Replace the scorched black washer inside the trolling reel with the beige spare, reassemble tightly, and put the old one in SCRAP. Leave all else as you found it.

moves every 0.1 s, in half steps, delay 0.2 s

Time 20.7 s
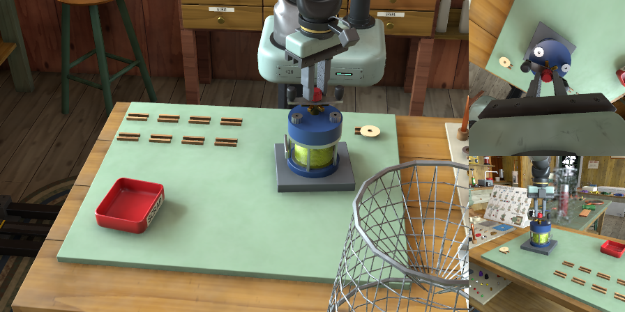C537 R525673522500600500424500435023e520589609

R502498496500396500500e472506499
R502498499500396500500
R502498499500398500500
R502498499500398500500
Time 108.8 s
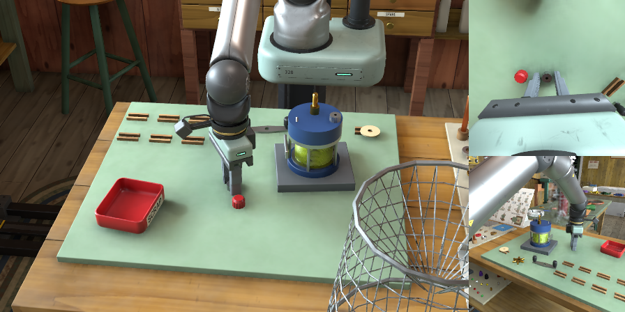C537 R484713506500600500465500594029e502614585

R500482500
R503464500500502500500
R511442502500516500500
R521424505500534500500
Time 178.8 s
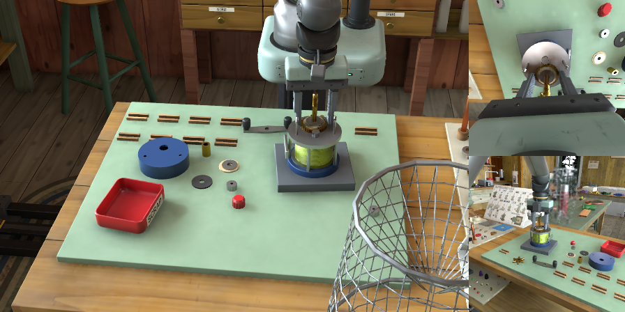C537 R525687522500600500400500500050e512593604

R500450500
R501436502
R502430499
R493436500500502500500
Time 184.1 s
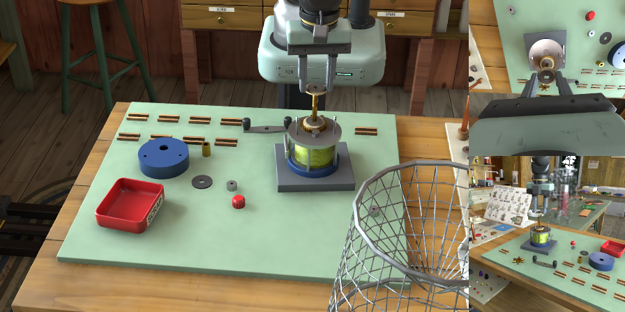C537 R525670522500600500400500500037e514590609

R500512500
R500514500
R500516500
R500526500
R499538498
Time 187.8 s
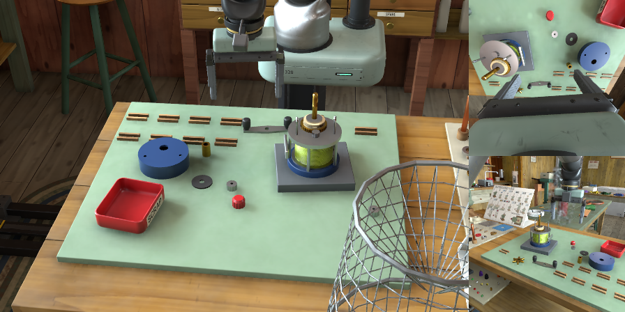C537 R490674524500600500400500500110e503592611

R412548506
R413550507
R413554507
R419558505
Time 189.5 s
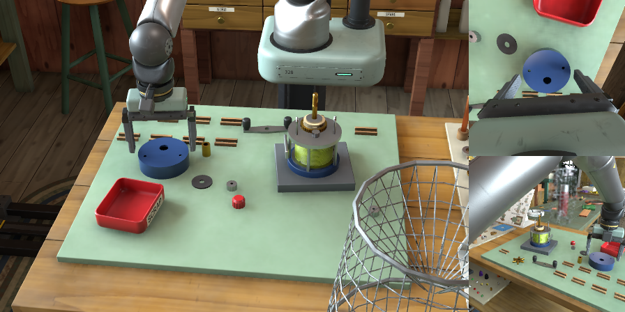C537 R450706527500600500400500500110e480609604

R502516499
R500506500
hold
hold
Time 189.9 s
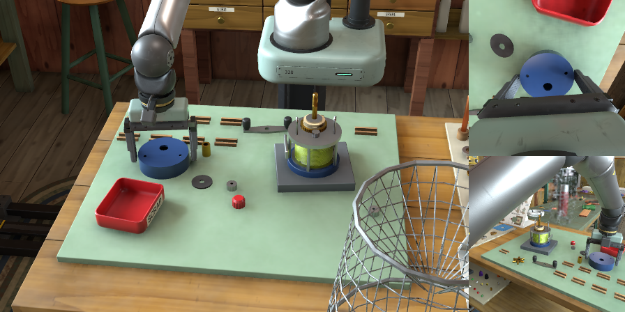C537 R450711527500600500400500500110e479611602

R500500500
R500500500500502500485
hold
R500500500500500500500
hold
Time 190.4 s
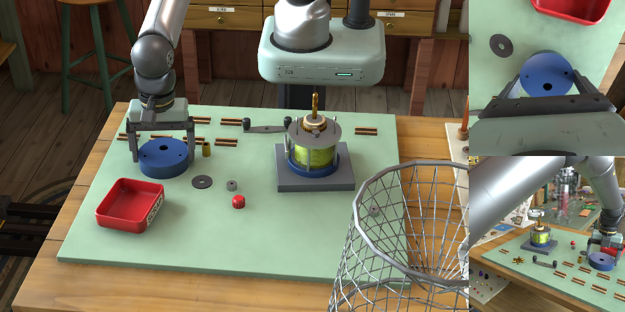C537 R450711527500600500400500501102e479611602

R500498500500500500491
R500484500
R503464500e501488512
R516442498
R534430495
R557426493
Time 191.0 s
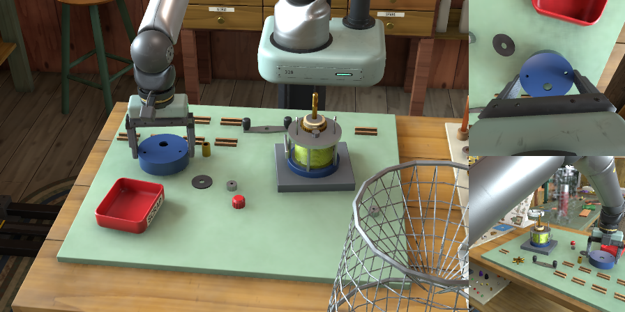C537 R450707527500600500400500501101e480610604

R571430492
R577434490
R580438490
R583442491
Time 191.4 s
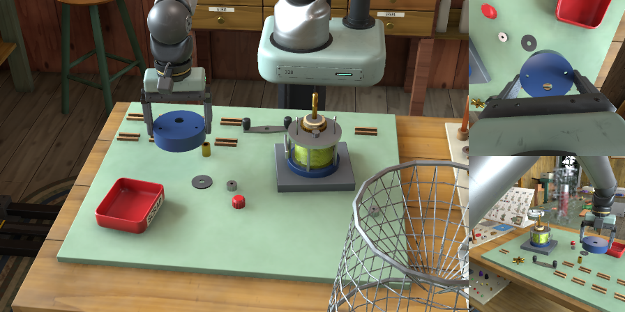C537 R462692525500600500400500501101e487602607

R587446490
R589450489
R589452489
R590454490
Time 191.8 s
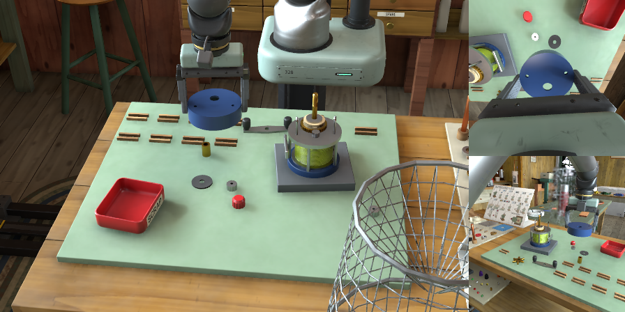C537 R480679523500600500400500501101e497595609

R592456489500498500500e531488502
R593460488e528492497
R593466488
R594476490
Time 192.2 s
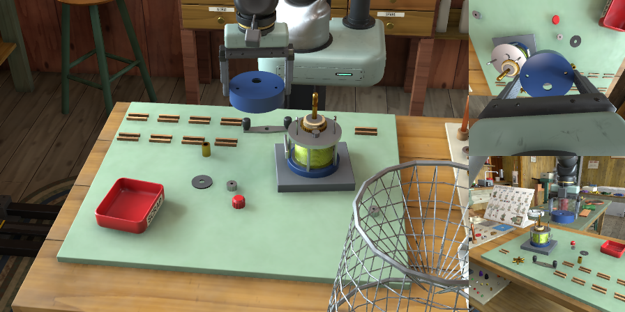C537 R503668521500600500400500500101e507591609

R587488490
R560506493
R532520496
R513516498
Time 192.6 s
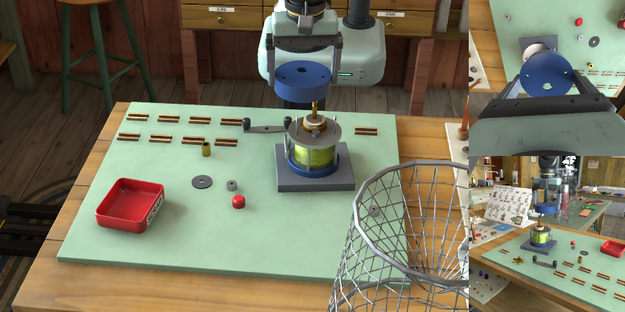C537 R522664518499600500400499500101e513591607

hold
hold
hold
hold
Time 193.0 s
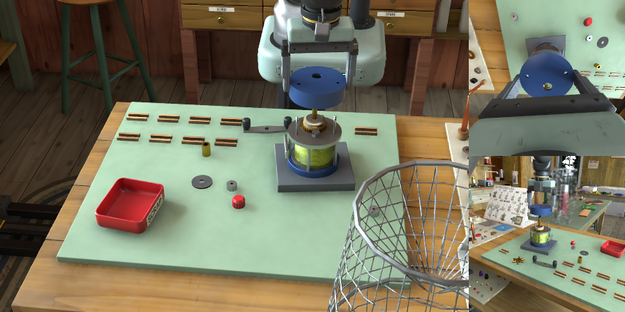C537 R525667518500600500400500500101e514591606

R498504501
R498514501
R500534500
R500552500
R500562500
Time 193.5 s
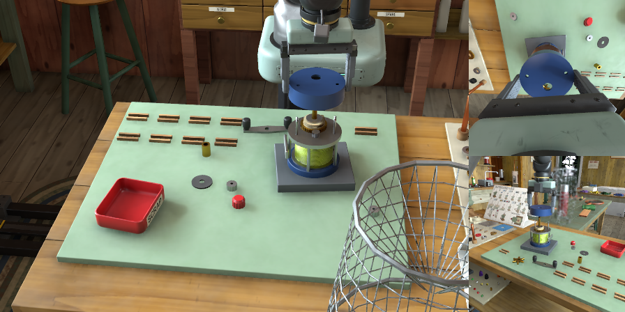C537 R525668518500600500400500500101e513591606

R500560500
R500550500
R500536500
R500522500
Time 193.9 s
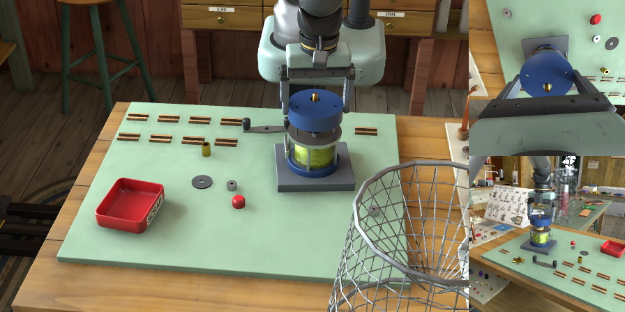C537 R525682518500600500400500500101e512594603

R500512500
R500504500
hold
hold
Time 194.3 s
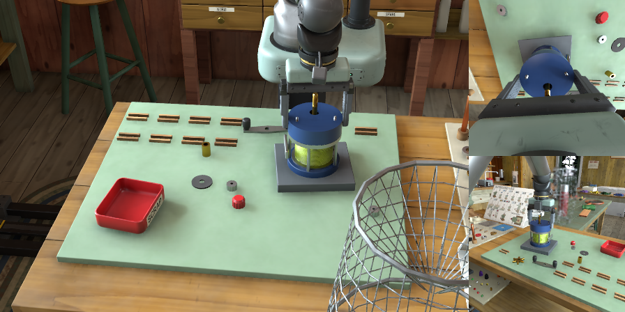C537 R525687518500600500400500500101e512595601

R500500500500502500510
R500500500500502500507
R500500500500500500500
hold
R500496500
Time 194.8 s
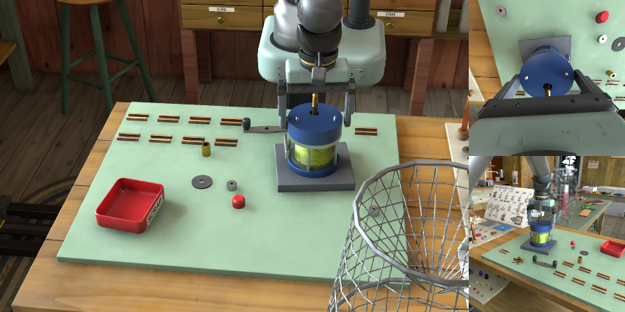C537 R525687518500600500400500501108e512595601

R500486500
R501470502
R500452500
R500440500
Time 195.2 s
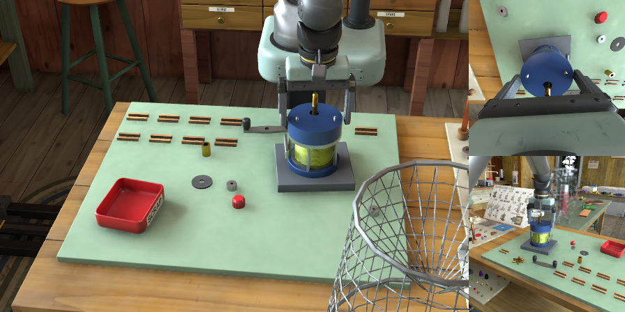C537 R525683518500600500400500501108e512594603

R500432500
R492436503500498500500e496490515
R478450507500494500500
R454472512500492500500
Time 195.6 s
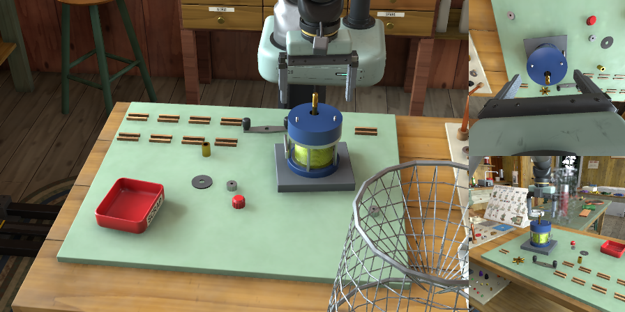C537 R525671518500600500400500500108e514592605

R433498520500488500500
R416520525500486500500
R412532526500486500500
R415542526500486500500
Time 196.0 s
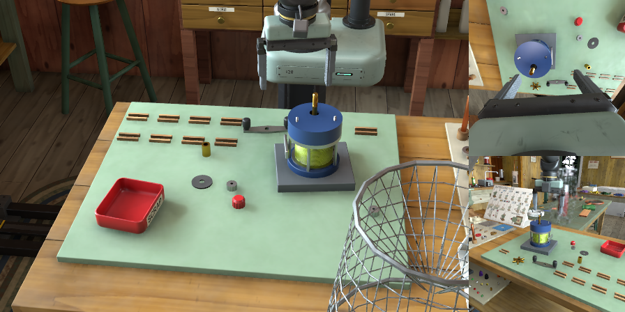C537 R513667522500600500400500493108e510590610

R418548524500486500500
R419552522501486502500
R422556523501486502500
R427562522500486500500
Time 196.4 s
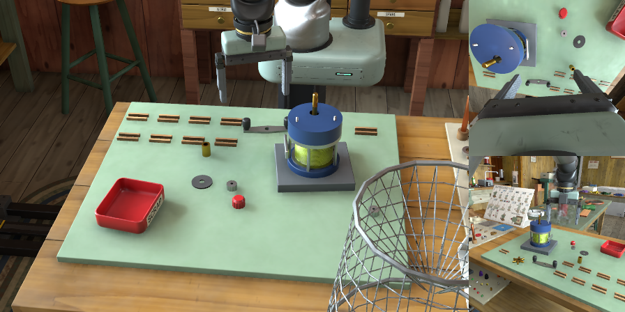C537 R494677527500600500402500482108e503590613

R431566521500486500500e454520499
R437570519500486500500
R446572515500486500500
R463566510500486500500
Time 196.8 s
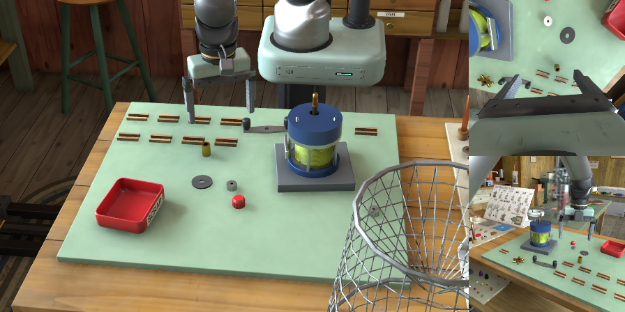C537 R478691532500600500404500471108e495594613

R482552506500490500500
R492530503498494501500
R498512501
hold
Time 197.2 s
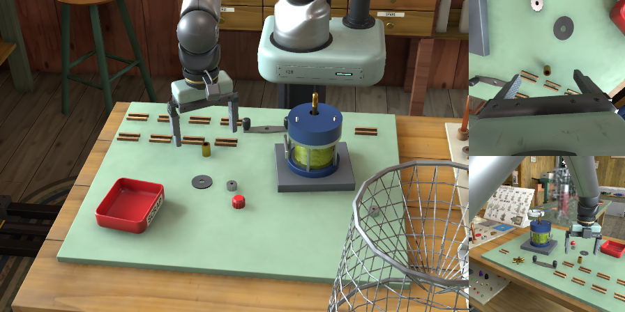C537 R472704534500600500407500463108e487599611

R500500500
hold
R500500500501500502460
R500500500501500502460
R500500500500500500460
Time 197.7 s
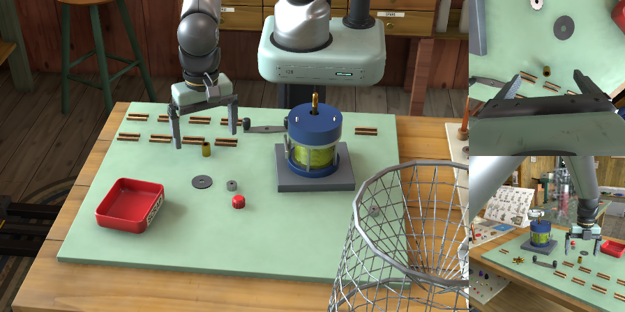C537 R471704534500600499407500462108e487599610

R500500500500500500460
R500500500500500500473
hold
R498502501
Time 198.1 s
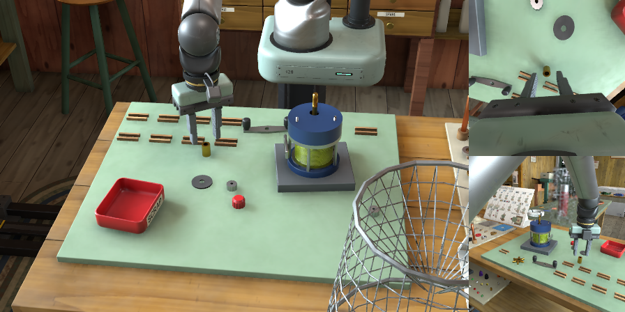C537 R471704534499600500407499462028e487599610

R500508500
R500516500
R500526500
R500526500
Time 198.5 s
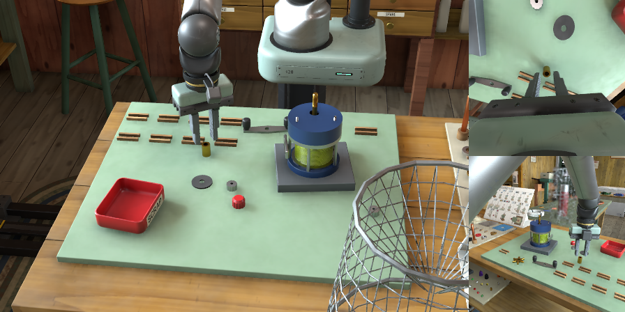C537 R471705534499600500407499462026e487600610

R500516500
R502506499
hold
R500502500
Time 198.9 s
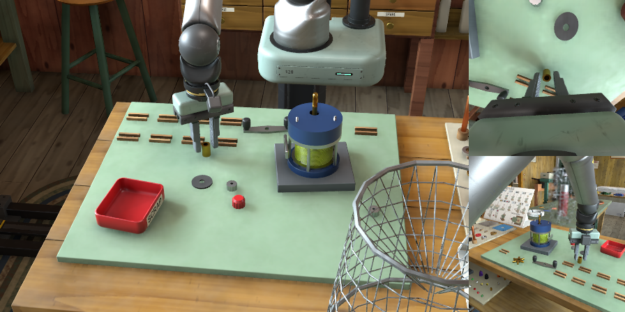C537 R471710534499600500407499462026e486601608

hold
hold
R500500500500500500484
hold
hold
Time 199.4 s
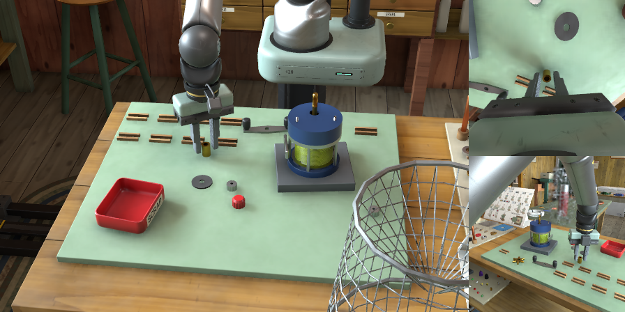C537 R471710534499600500407499462021e486602608

hold
R500490500500500500494
R500474500
R506452498500502500500
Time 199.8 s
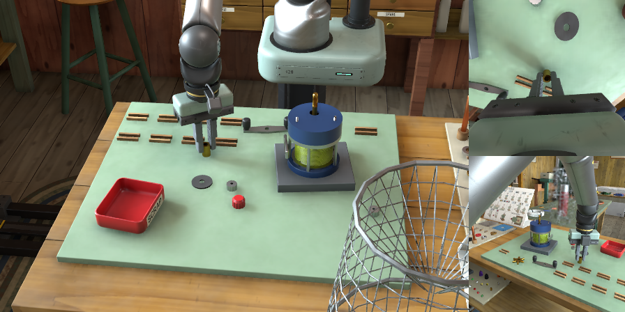C537 R471710534499600500407499462015e486602608

R516432495502506499500
R534422492502510499500
R553422488500514500500
R571426485500516500500
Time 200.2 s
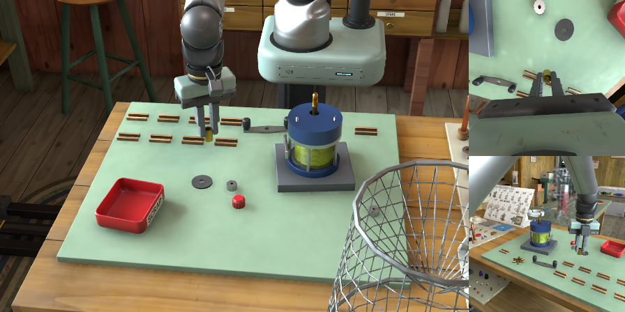C537 R474698533500600500406500465015e489598611

R577432483500516500500
R581438482500518500500e536484505
R586442481500518500500
R587448480500516500500
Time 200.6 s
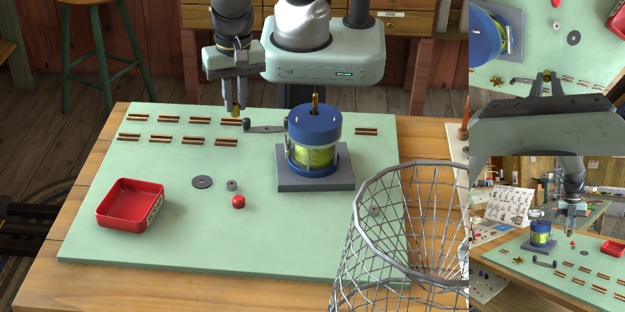C537 R492681529499600500402499479015e501591614

R591452478499516498500
R591456478499516498500
R590462480502516499500
R577472483502514499500
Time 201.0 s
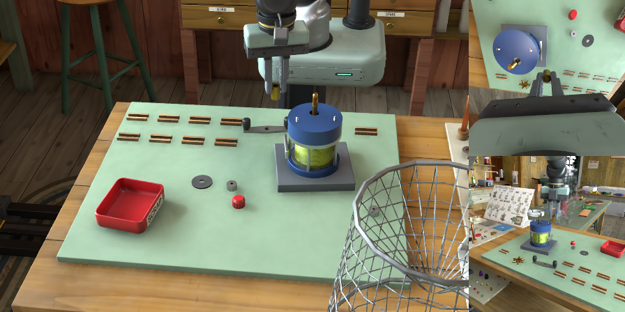C537 R509671525500600500401500490015e507589613

R558486487500512500500
R534496492500508500500
hold
hold
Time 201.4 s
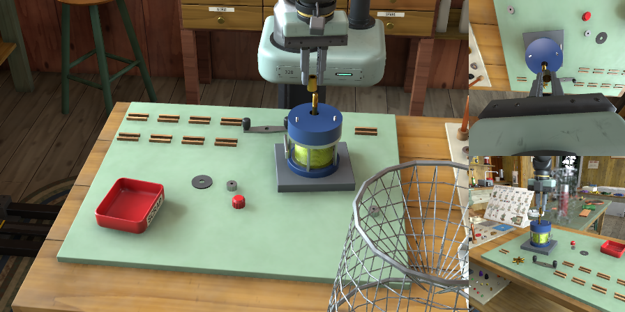C537 R525666522500600500400500500015e514589610

hold
hold
R500506500
R501510502
R501514502
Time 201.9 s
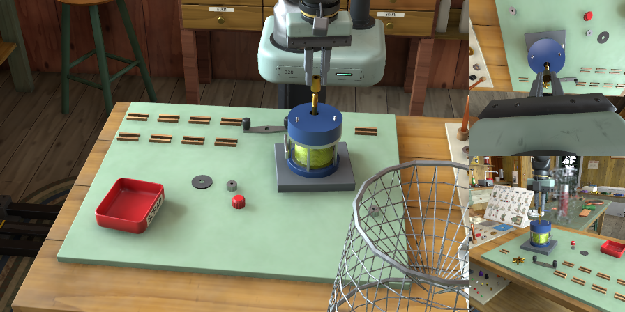C537 R525666522500600500400500500015e514589610

R500516500
R499526498
R500536500
R500542500
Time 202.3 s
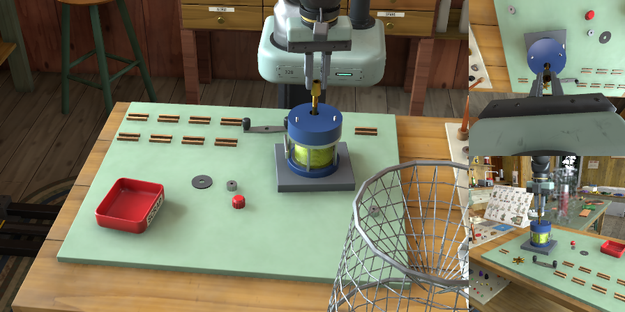C537 R525670522500600500400500500015e514590609

R500542500
R500534500
R500524500
R500516500
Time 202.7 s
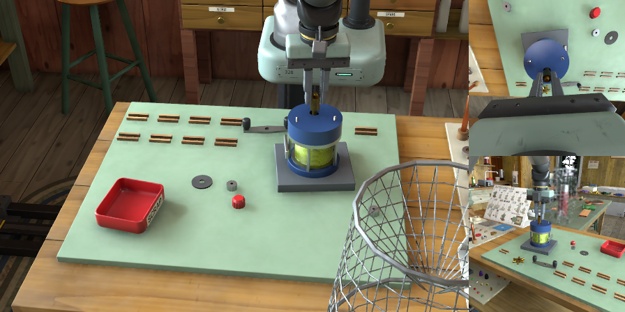C537 R525678522500600500400500500015e513591607

R500508500
hold
R500500500
hold
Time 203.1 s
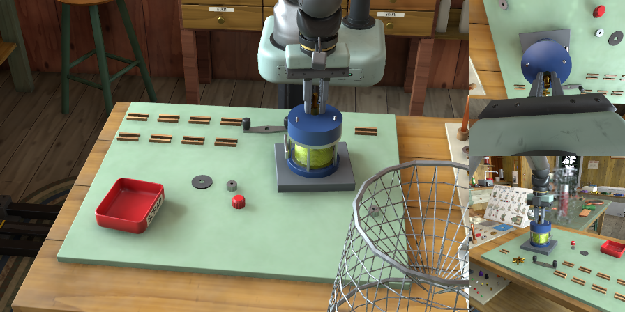C537 R525682522500600500400500500015e513592606

hold
R500500500500500500510
R500500500500500500509
hold
hold
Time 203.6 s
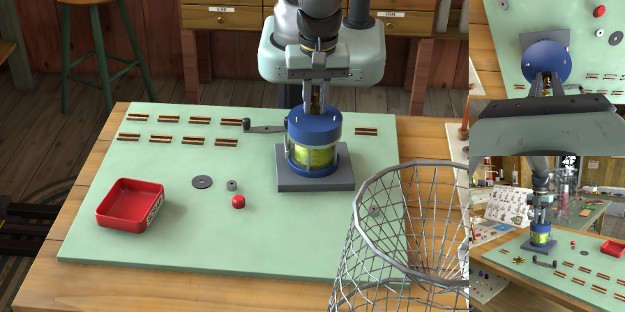C537 R525682522500600500400500500025e513592606

R500498500
R500488500
R500472500
R500450500
R502434499500496500500
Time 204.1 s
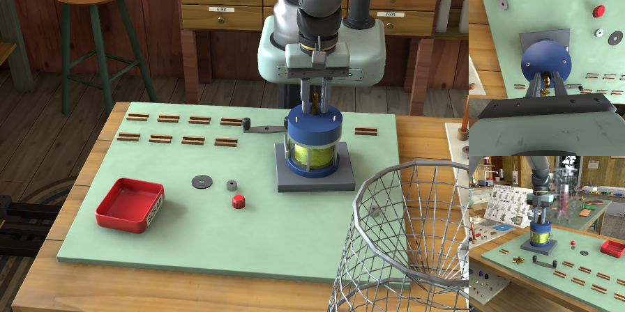C537 R525681522500600500400500500024e513592606

R509440488500478500500e497498502
R517462472500456500500e490514480
R530498450500432500500
R543528433500414500500
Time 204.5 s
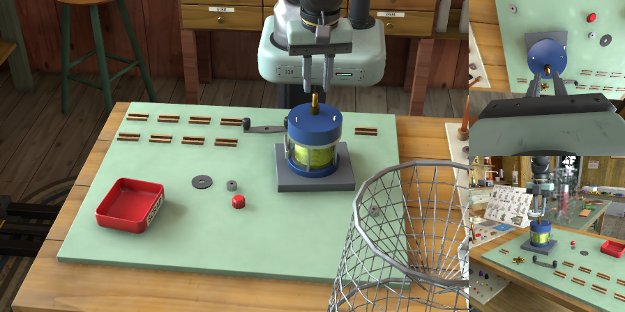C537 R526667520500600500401500488024e513591607

R546550428500406500500
R543560431500406500500
R543568433500406500500
R542572436498406501500
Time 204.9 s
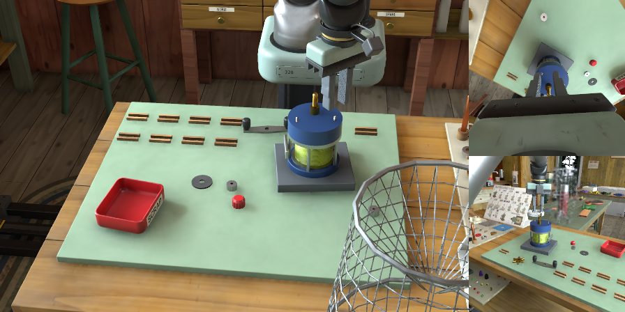C537 R534672508500600500422500437024e512601595

R539576439497406500500
R537578443499406498500
R532582449500406500500
R528580457498408501500e515580456
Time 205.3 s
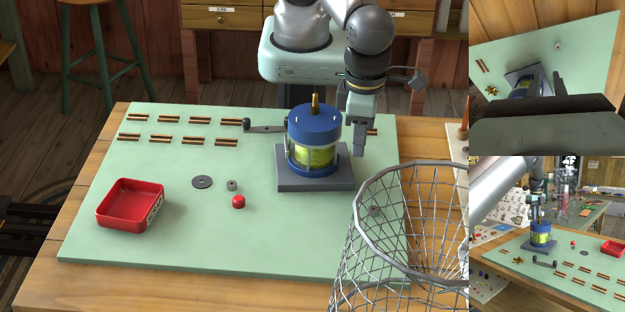C537 R543688494500600500483500401024e515618579

R517564472498422501500
R508546487499442498500
R505522496499470498500
R499506498498492501500
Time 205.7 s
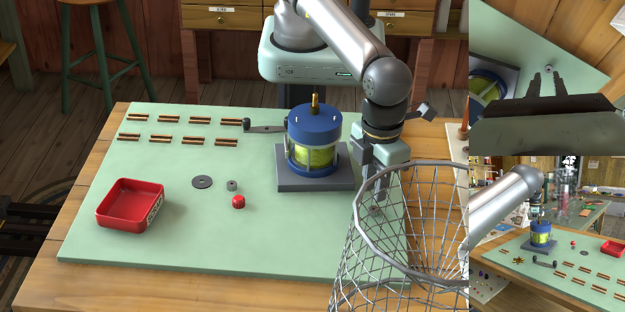C537 R549705485500600501548501412024e518635569

hold
R500500500500500500500
hold
R500500500500500500505
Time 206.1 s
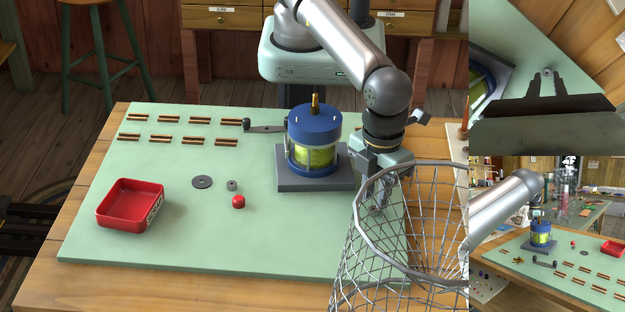C537 R549707484500600500559500419024e518636568

R500508500
R500518500
R500524500
R500524500
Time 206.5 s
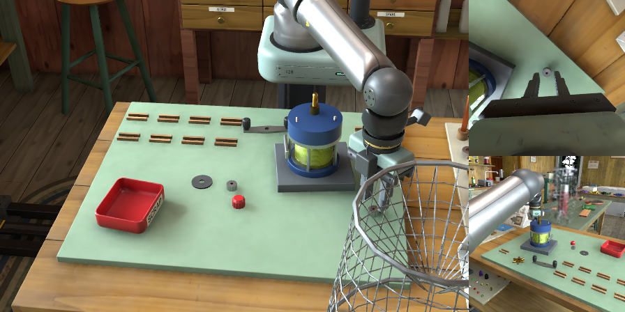C537 R549708484500600500559500419029e518637568

R500518500
R500510500
hold
hold
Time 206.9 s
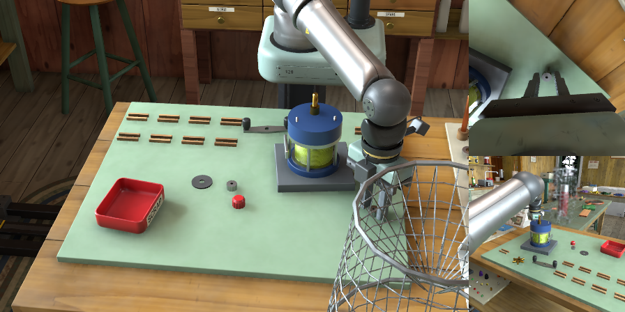C537 R549713484500600500559500419029e518639567

R500500500
hold
R500500500500500500484
hold
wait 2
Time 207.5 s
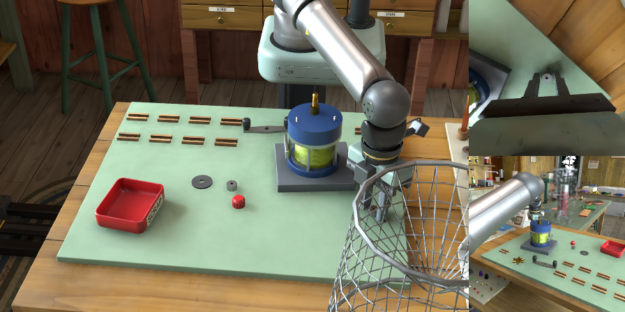C537 R549713484500600500559500419019e518639567

R500498500
R500484500500500500493
R500464500500498500500
R499446506500492500504
R494432512500484500500
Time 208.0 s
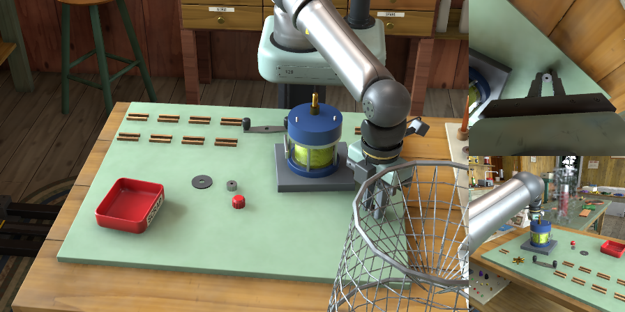C537 R549712484500600500559500419019e518638568

R488424524500474500500
R480422537500466500500
R476428548500464500500e454442542
R470434557502466499500
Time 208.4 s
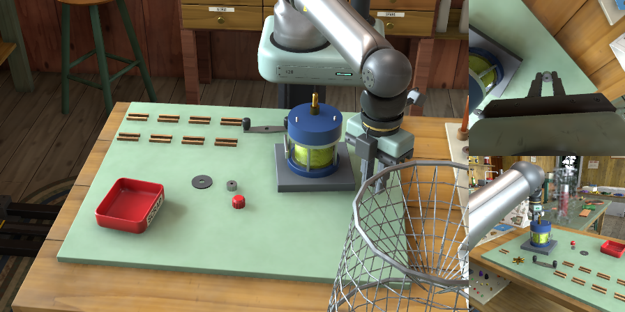C537 R548698487500600500569500427019e516630571

R468444564502466499500
R467452569502464499500
R465462571501464502500
R466472565501466502500
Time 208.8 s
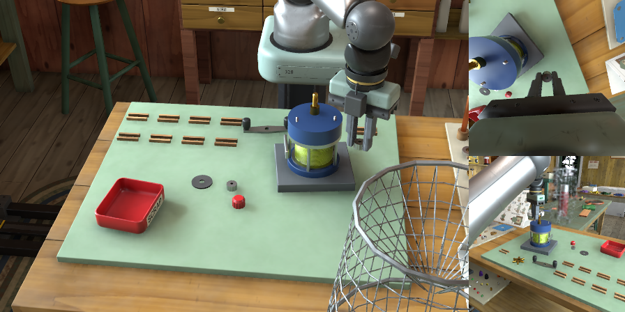C537 R542683499500600499585500448019e505617582

R475486551502472499500
R484498532502480499500
R491502514500488500500
R498500504500496500500
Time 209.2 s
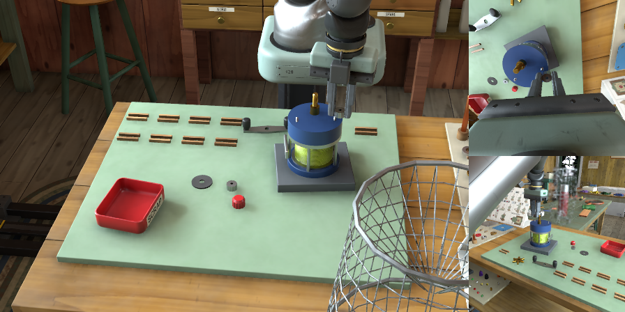C537 R535677513500600500596500471019e497607594

hold
hold
R500506500500484500500
R500512500500472500500
